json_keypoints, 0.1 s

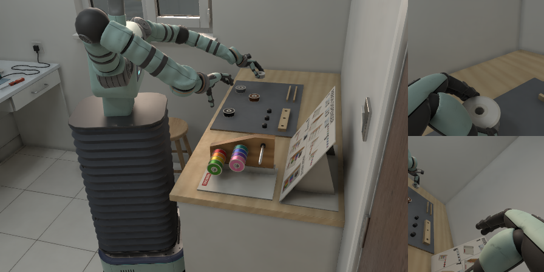R 397 -302 340, 35 36 -87, 61 61 50, 81, tips 13 -10 103, 18 89 104, 3 90 105. L 639 495 86, 58 -23 -78, -43 -90 -5, 50, tips 14 -13 105, 18 -77 107, 3 -74 105. Base. Camera 358 -1488 875, -2 86 -51, 100 -1 -5
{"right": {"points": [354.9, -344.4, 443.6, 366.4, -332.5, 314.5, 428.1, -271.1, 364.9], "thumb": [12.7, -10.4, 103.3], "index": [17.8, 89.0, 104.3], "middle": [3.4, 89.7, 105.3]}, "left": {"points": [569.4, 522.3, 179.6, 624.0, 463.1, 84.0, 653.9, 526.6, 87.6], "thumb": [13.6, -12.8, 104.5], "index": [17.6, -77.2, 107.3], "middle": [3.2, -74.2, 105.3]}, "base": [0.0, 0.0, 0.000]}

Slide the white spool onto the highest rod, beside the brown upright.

{"right": {"points": [355.0, -344.8, 443.5, 366.5, -332.7, 314.5, 428.2, -271.4, 364.9], "thumb": [12.6, -10.3, 103.3], "middle": [3.4, 89.6, 105.3]}, "left": {"points": [571.9, 485.2, 221.7, 617.9, 439.5, 117.0, 645.1, 486.8, 122.8], "thumb": [13.5, -22.4, 103.5], "index": [17.6, -74.9, 107.5], "middle": [3.4, -64.0, 104.3]}}
